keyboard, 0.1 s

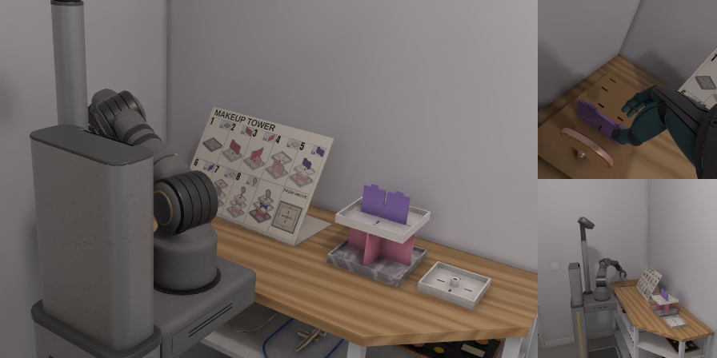R -398 624 1653, -25 96 9, 58 7 81, 33, tips 12 16 104, 18 62 106, 4 62 105. Base. Camera 736, 2 36 93, 100 -6 0

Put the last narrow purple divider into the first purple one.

> x1
